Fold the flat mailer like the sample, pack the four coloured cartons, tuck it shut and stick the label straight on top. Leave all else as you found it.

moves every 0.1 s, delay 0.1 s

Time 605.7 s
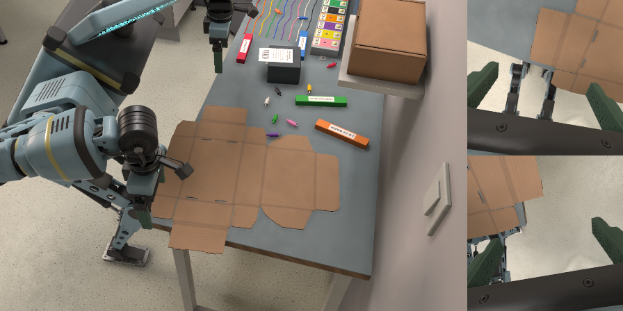C548 R462691385500600501489501401110e387651378 L496685506500600499490499401110e490651580

hold
R500498500 L500498500
R499493500e500498497 L499492500e504504497
R499486500e500493496 L499485500e506503495
R500481500e501487497 L500481500e504497495
R500476500e501484498 L500477500500500499500e502492494
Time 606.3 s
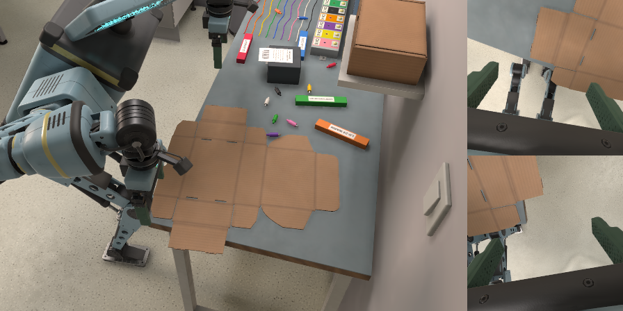C548 R462687385500600501489501401110e387650378 L496680506500600499490499401110e491652579

R500475500500500499500e501482499 L499475500e500489494
R500478500e500482499 L500478500e500488495
R500480500e501481499 L500480500e499487497
R500480500e501481499 L500480500e499485497
R500478500e501480500 L500479500e498484497
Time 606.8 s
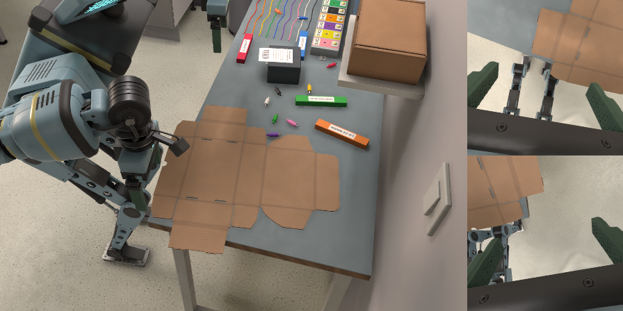C548 R462674385501600501489501401110e387640377 L495667506501600499490499401110e492646577

R500480500e501481500 L500480499e498485497
R500481500e501482500 L500481500e499486497
R500481500e501482499 L500481500e499485498
R500479500e501480500 L500479500e498483498
R500481500e501480500 L500480500e498484498
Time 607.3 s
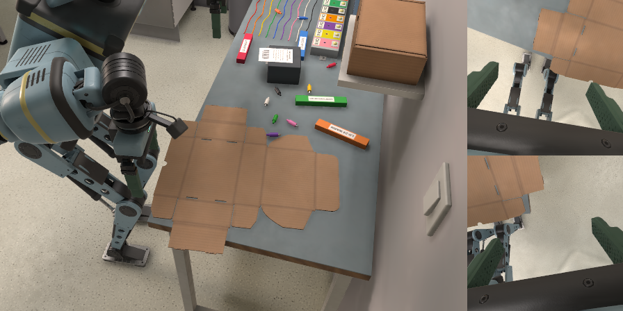C548 R462662385501600501489501401110e387629377 L495656506501600499490499401110e491637575

R500482500e501481499 L500482500e498485499
R501482500e501481499 L501483500e497482500
R501486500500500501500e501482498 L501487500e497484501
R501494500e502490498 L501494500500500501500e499491501
L501500500
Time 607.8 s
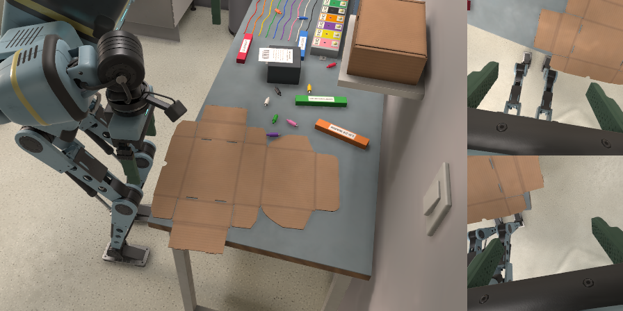C548 R462653385500600501489501401110e388619376 L495647506501600499490499401110e489628575

hold
R500499500
hold
hold
B499499500
B498496499
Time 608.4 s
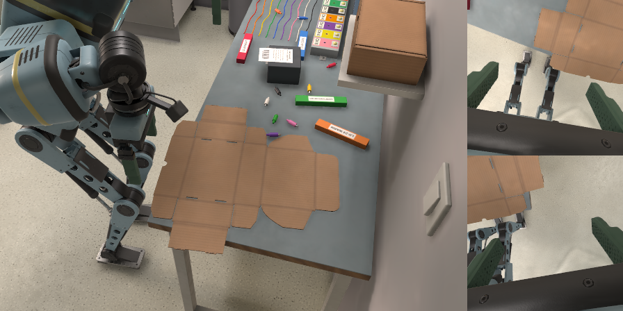C548 R462654385500600501489501401110e388618376 L496648506500600499490499401110e489628575

B495490498
B492484496
B489479495
B487475494
B485472494
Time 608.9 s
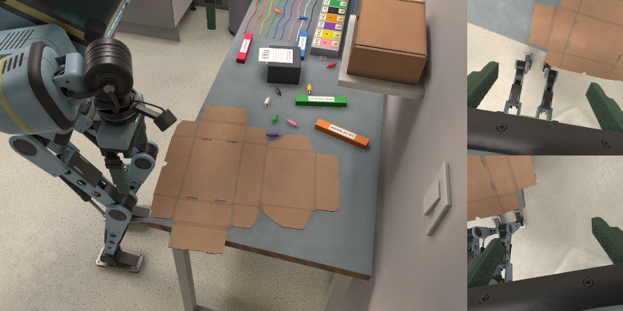C548 R457654379500600501488500401110e383618370 L492648499500600499489499401110e486628568

B484469493
B483466492
B482465492
B481465492
B482465492
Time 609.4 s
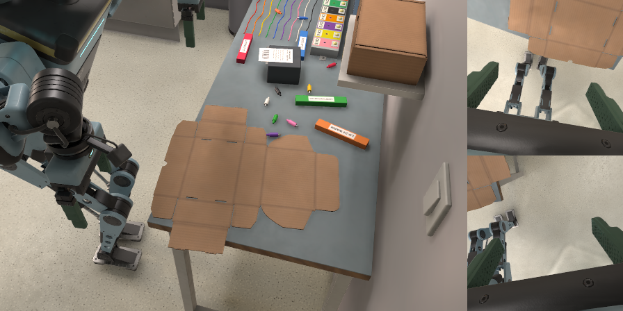C548 R442654360500600501486501401110e368618354 L480648480500600499486499401110e477628549

B483466492
B483468492
B484471493
B487475494
B489479495
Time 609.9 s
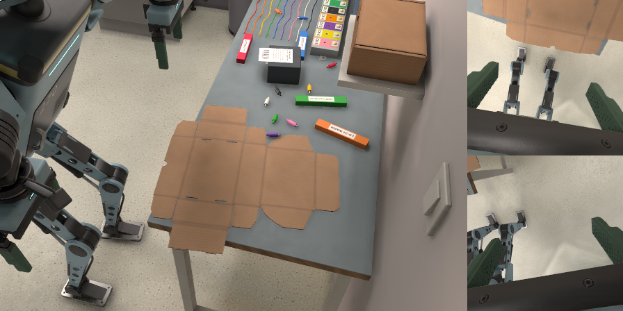C548 R426654341500600501483501402110e351618337 L467648460500600499483499401110e466628529

B492483496
B494489497
B497494499
hold
hold
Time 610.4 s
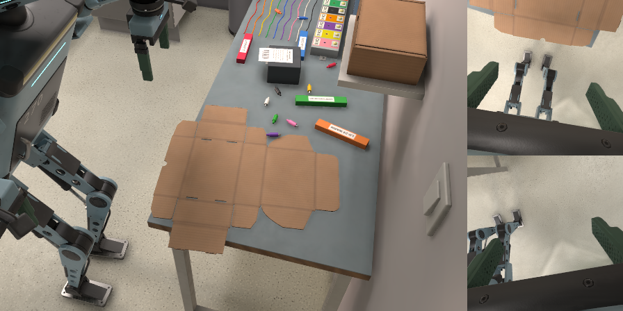C548 R418654333500600501481501402110e344618330 L461648451500600499482499402110e461628520

hold
hold
hold
L507522502498487502500e502503517
L515545505495474504500e503504531
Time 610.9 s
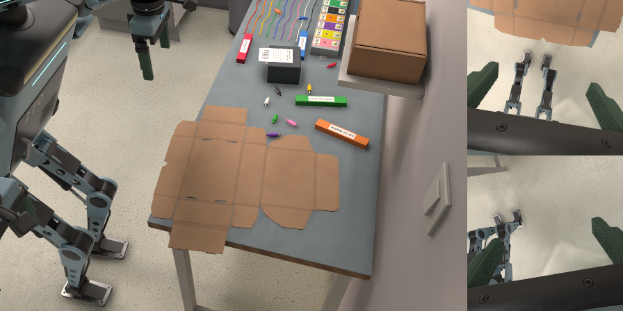C548 R419654334500600501481501402110e344618330 L462648452500600499482499402110e461628520

L519554507494470506500e502505535
L518552506494470506500e503512529
L517550505494470505500
Re500499500 L517552505494470505500e506535521
L518552505494470505500e505538520
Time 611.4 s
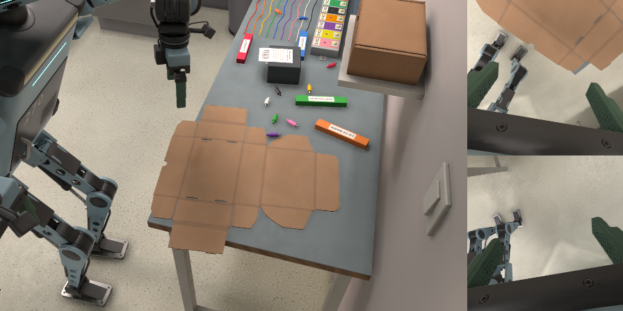C548 R419654334500600501481501402110e344618330 L471674454494599487535490407110e463634536

L519552505495470505500e502533519
L520553505495469506500
L520552504494469506490
L520550503494471507500
L520548502495473508500
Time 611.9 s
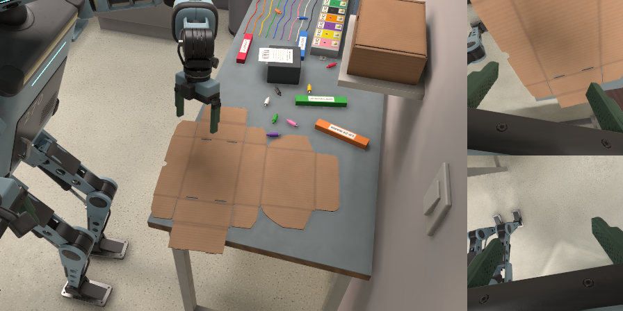C548 R419654334500600501481501402110e344618330 L482704457495596473582489444106e464653546

L521547501495472509500
L521545500495474509500
L514528500497484506500
L505509500
hold
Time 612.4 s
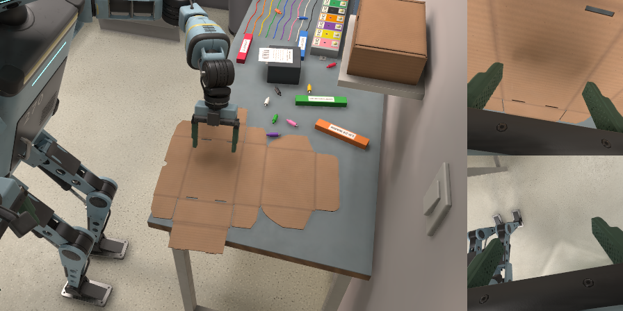C548 R419654334500600501481501402110e344618330 L492727458495593463599500486100e462668547

L499500500
hold
R500501500
R500503498501500500500
R501506496503501499500
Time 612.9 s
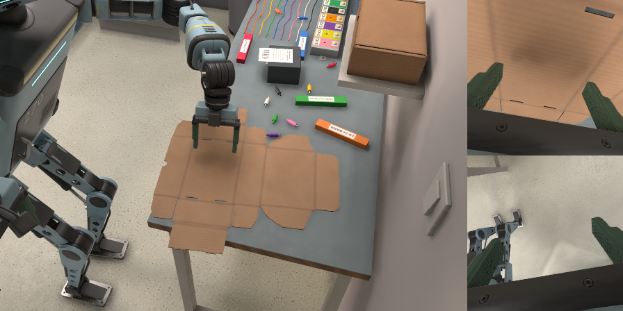C548 R419654334500600501481501402110e344618330 L492727458495593463599500487100e462668547

R501510494505502498500
R501513493506502498500
R502516492507502498500
R504520492509502498500e500519493
R505525493510501498500
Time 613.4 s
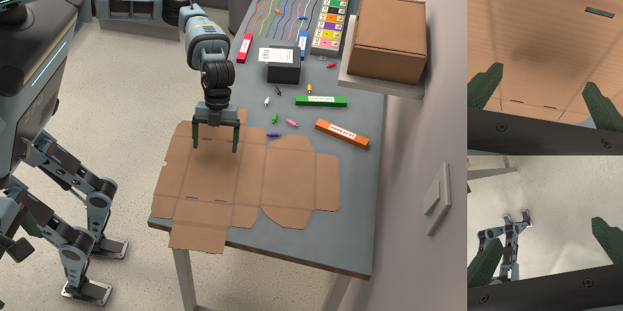C548 R419660330503599510479511403110e343626327 L492727458495593463599500487100e462668547

R507529494511501498500
R510532495512501498500
R512535498513501498500e507535492
R515539502513500498500e512540492
R519542507513499498500e516540494
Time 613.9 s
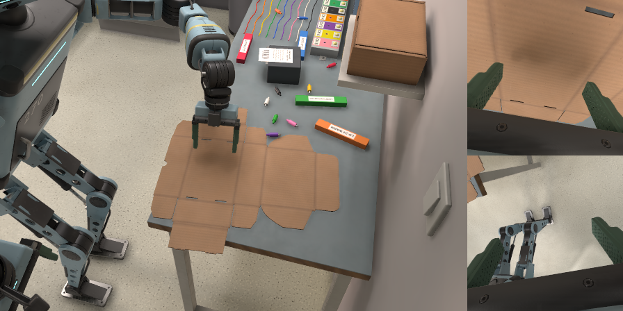C548 R424676328507594532477533408110e346642322 L492727458495593463599500487100e462668548

R522544512513498499500e519539496 L500500500e501497500
R524546519514497499500e525541498
R529543525513495499500e529538501
R530544531512494500500e533537504
R533541537511493500500e536535508
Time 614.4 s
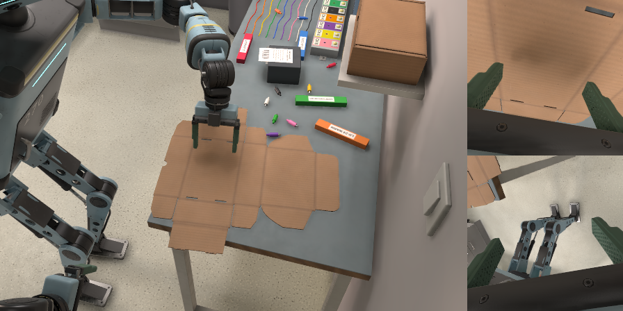C548 R436701336506583556483556419110e358664321 L492727458495593463599500487100e463667548

R535540542509493501500e540532511
R538536544507494502500e544526514
R540531543503496504500e547521517
R543526540499500505500e549514519
R546521538495503506500e549507522
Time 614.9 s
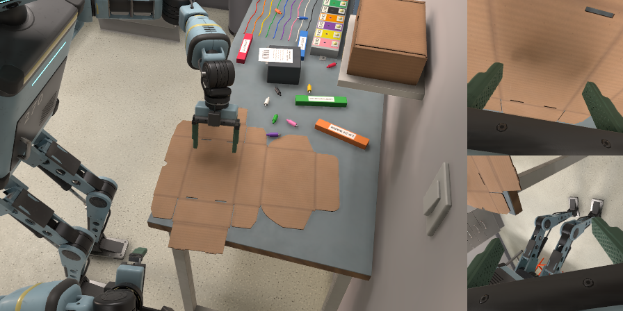C548 R456721359495573568489567427110e382680328 L492727458495593463599500487100e463667547

R546515535492504506500e550501524
R545510534489504505500e549495526
R543506532487504504500e546490528
R541501531486504503500e543486529
R538498529486504501500e539484529
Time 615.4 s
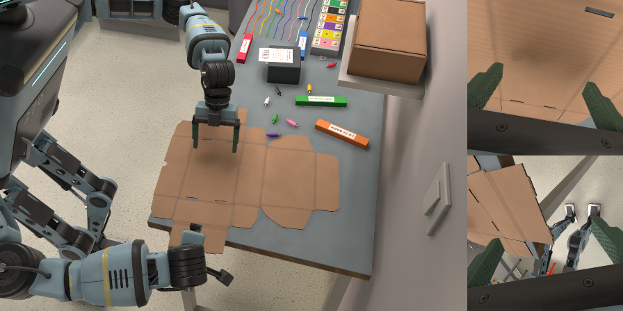C548 R481729379491583555478553418110e409680342 L492727458495593463599500487100e463666547

R535495527486502499500e535481530
R531492526486500498500e531479530
R526491524487498497500e526480528
R523490522487497496500e522481526
R520489519488497496500e518482525
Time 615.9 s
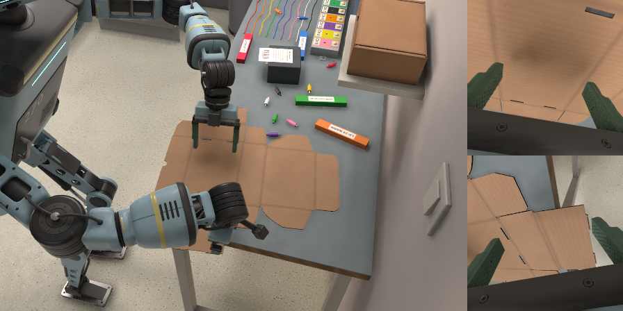C548 R499726394493594532477530407110e427670359 L492727458495593463599500487100e463667547

R517489517490497496500e515484523
R515488514491497496500e512485520
R512491512492497497500e510487518
R510492510493498497500
R507493506495499497500
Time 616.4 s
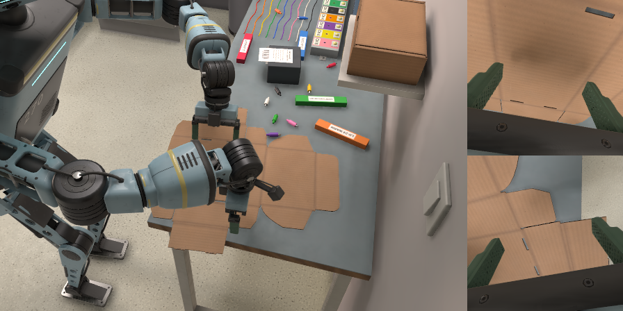C548 R508720403498599513484512402110e435661372 L492727458495593463599500487100e463667547

R505495504497499498500
hold
R501499501499500500500
R500500500
hold
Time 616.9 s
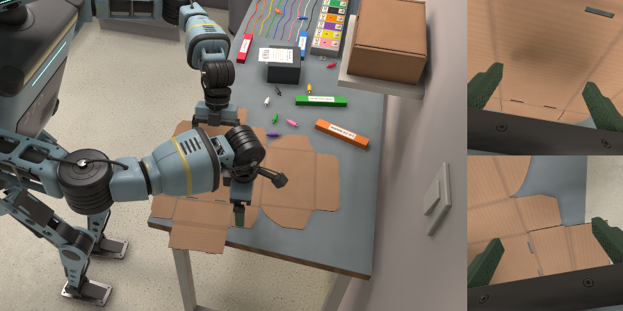C548 R510718405501600507486507401110e437659375 L492727458495593463599500487100e463667548

hold
R499516501500500500460 L501519500500499500500
R499532501500500500460 L501536500
R499540501500499500460 L500535500
R499536502500499500472e500515506 L501521500
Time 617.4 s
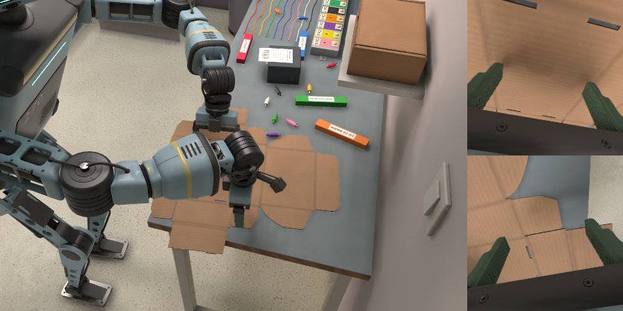C548 R510725406501600507486507401088e437663376 L492735458495593463599500487100e462671547

R499533501 L500517501
R501527500 L499517501
R502516503
R504507507
R504507509 L499517500
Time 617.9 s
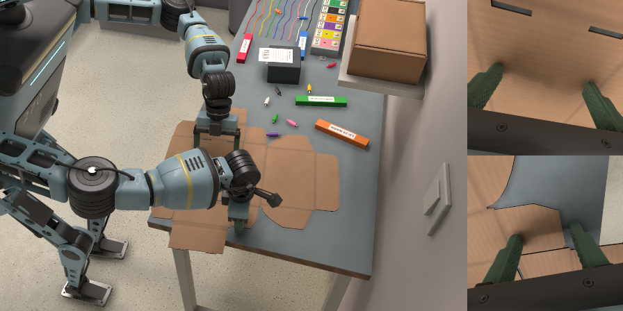C548 R509738406501600506486506401061e437669379 L492737458496592462599500488100e462672546

R504507511
R504506511
hold
hold
R503503506
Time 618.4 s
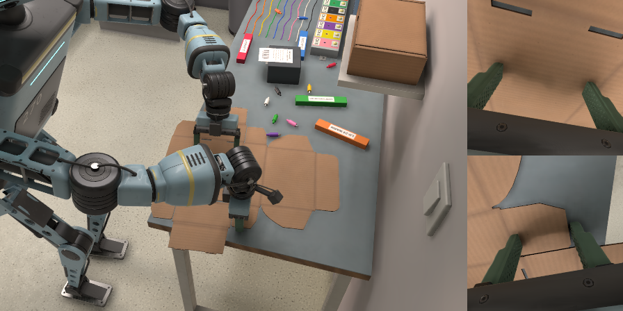C548 R509739408500600504486504401061e438669381 L492737458496592462599500488100e462672546

R503500507
R503496506
R503491506503500498500
R503487507501500492500
R503486508500499487500
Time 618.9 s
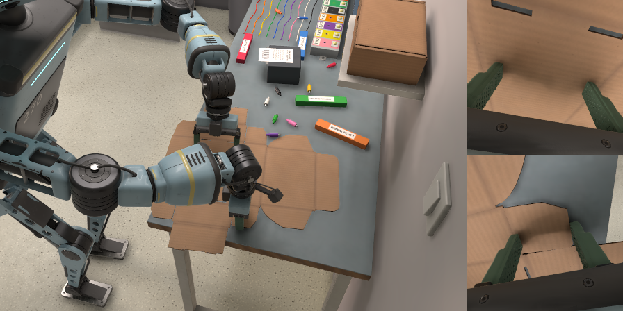C548 R509737409501600505486505401061e437669380 L492737458496592462599500488100e462672547

R503485510500499484500e489488470
R503484512500500484500
R503483515500499487500
R503484518501499490500
R504486521
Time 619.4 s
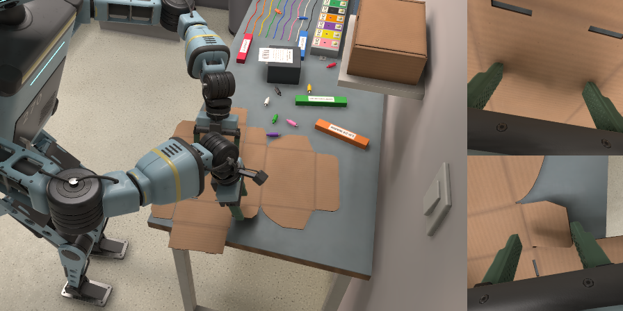C548 R510728411527596501488505401062e433663367 L492737458496593462599500488100e462672546

R505489524503499499489
R505492525505499500500
R505496523508498501479
R505503522511497503500
R505509519512497505490
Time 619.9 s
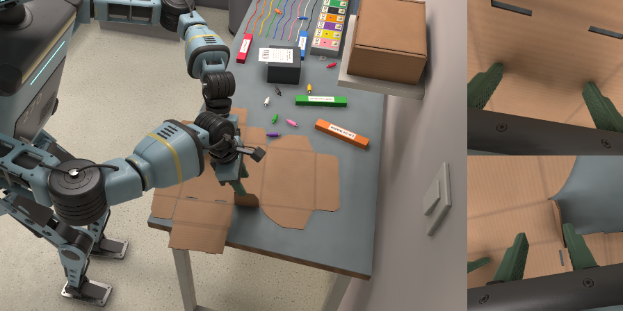C548 R511720422531595506490510401040e435660370 L492737458496592462599500488100e462672546

R504515516514497506500
R504519513515497507491
R504522508516497507500
R504519508515497506500e499517507
R503519507513498506500
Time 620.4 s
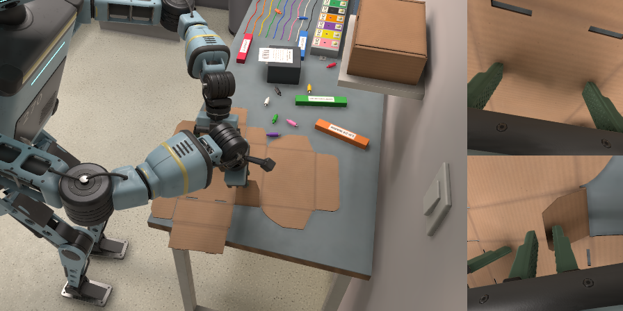C548 R512726430519593532492534406020e435669374 L492737458496592462599500488100e462672546

R502512505509499505500
R496488499502500504500
R489463492495501503540
R477465487491501503500
R465483485490500504500e489480469
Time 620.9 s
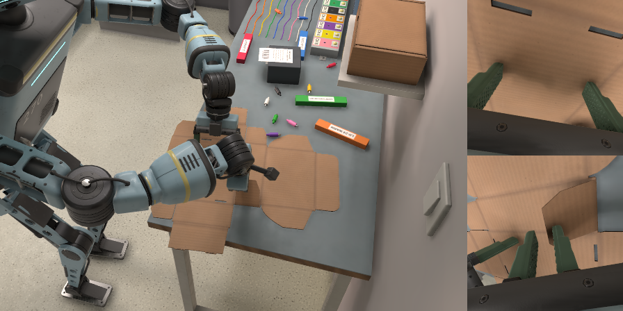C548 R510723431511591541490542410026e435669373 L492737458496592462599500488100e462672546

R456501483490500504500e484488466
R450510482490500504500e479495465
R446515481490500504500e479497468
R446516481491500504500e479497471
R446516482491500504500
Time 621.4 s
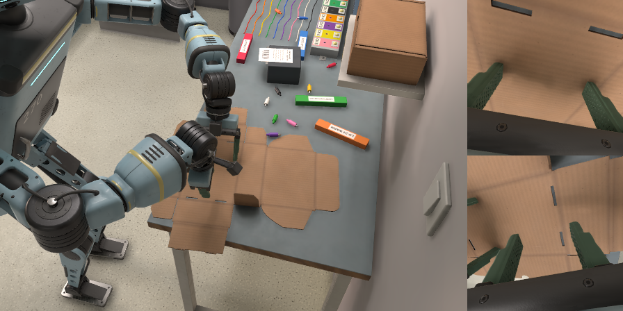C548 R485722422506597522488523403060e426663355 L492737458496592462599500488100e462672546

R448516482490500504500
R460521486492500503500
R473527491495500502500
R487530496
R497527499499500501500e501510503
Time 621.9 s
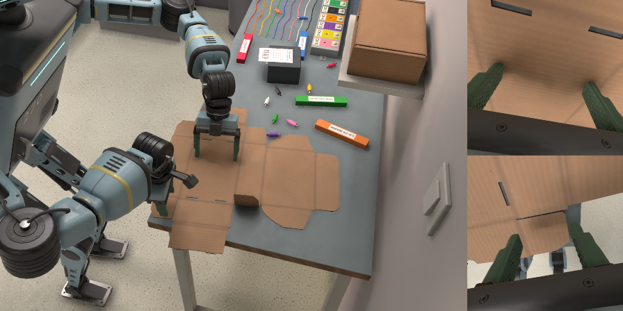C548 R460732413502600508487508401060e417665345 L492737458496592462599500488100e462672546

R502517502e504505505
R503506506e505502505
R503505508e504503505
R504505510
R503504509
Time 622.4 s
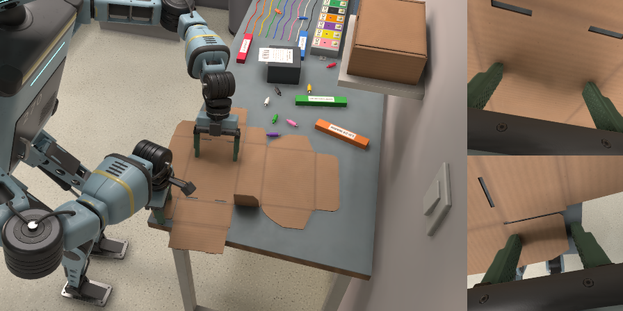C548 R459738414501600505487505401061e419667347 L492737458496592462599500488100e462672546

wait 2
R503502506
R503500506
R503496507
R503491507503500499500
R503487508502500496500
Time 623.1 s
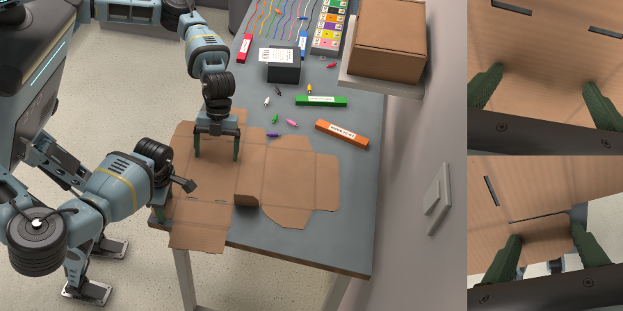C548 R459738415501600504487504401063e419667348 L492737458496593462599500488100e462672546

R503486509502500492500
R503485511502499490500
R503485513502499491500
R504485515501500493500
R504485518502500495500
